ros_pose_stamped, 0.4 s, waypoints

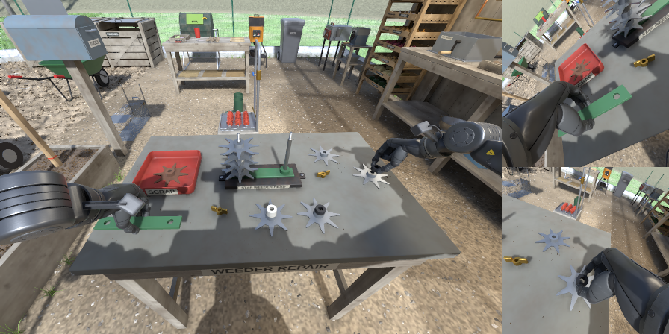R 595 -432 44, 3 34 -94, 100 -9 0, 11, tips 15 28 124, 15 62 125, 7 45 62, -10 42 56, -22 42 51. L 412 238 63, 0 0 -100, -100 0 0, 25, tips 14 -26 125, 24 -66 126, 6 -66 126, -10 -43 56, -22 -42 51. Base. Head -3 34. Camera 151 -5 452, 75 -4 -67, -5 -100 1
right_pose: {position: {x: 0.5954, y: -0.4323, z: 0.0436}, orientation: {x: -0.726, y: -0.665, z: -0.127, w: 0.118}}
right_gripper: {position: 0.0110}
right_thumb: {thumb_x: 0.0154, thumb_y: 0.0277, thumb_z: 0.1239}
right_index: {index_x: 0.0155, index_y: 0.0625, index_z: 0.1250}
right_middle: {middle_x: 0.0069, middle_y: 0.0451, middle_z: 0.0622}
right_ring: {ring_x: -0.0104, ring_y: 0.0425, ring_z: 0.0561}
right_little: {little_x: -0.0216, little_y: 0.0415, little_z: 0.0513}
left_pose: {position: {x: 0.4118, y: 0.2383, z: 0.0630}, orientation: {x: -0.707, y: 0.707, z: 0.001, w: 0.001}}
left_gripper: {position: 0.0247}
left_thumb: {thumb_x: 0.0143, thumb_y: -0.0264, thumb_z: 0.1246}
left_index: {index_x: 0.0239, index_y: -0.0656, index_z: 0.1259}
left_middle: {middle_x: 0.0058, middle_y: -0.0665, middle_z: 0.1255}
left_ring: {ring_x: -0.0101, ring_y: -0.0433, ring_z: 0.0559}
left_little: {little_x: -0.0218, little_y: -0.0419, little_z: 0.0506}
base: {forward: 0.0000, left: 0.0000, turn_left: 0.000}
head: {pan: -0.047, tilt: 0.590}

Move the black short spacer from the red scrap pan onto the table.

right_pose: {position: {x: 0.5965, y: -0.4311, z: 0.0397}, orientation: {x: -0.726, y: -0.665, z: -0.127, w: 0.118}}
right_gripper: {position: 0.0000}
right_thumb: {thumb_x: 0.0163, thumb_y: 0.0411, thumb_z: 0.1201}
right_index: {index_x: 0.0175, index_y: 0.0492, index_z: 0.1208}
right_middle: {middle_x: 0.0069, middle_y: 0.0451, middle_z: 0.0621}
right_ring: {ring_x: -0.0106, ring_y: 0.0427, ring_z: 0.0557}
right_little: {little_x: -0.0212, little_y: 0.0415, little_z: 0.0514}
left_pose: {position: {x: 0.4117, y: 0.2382, z: 0.0640}, orientation: {x: -0.707, y: 0.707, z: 0.001, w: 0.001}}
left_gripper: {position: 0.0099}
left_thumb: {thumb_x: 0.0173, thumb_y: -0.0464, thumb_z: 0.1186}
left_index: {index_x: 0.0225, index_y: -0.0538, index_z: 0.1217}
left_middle: {middle_x: 0.0057, middle_y: -0.0590, middle_z: 0.1221}
left_ring: {ring_x: -0.0104, ring_y: -0.0427, ring_z: 0.0562}
left_little: {little_x: -0.0214, little_y: -0.0419, little_z: 0.0506}
head: {pan: -0.049, tilt: 0.589}
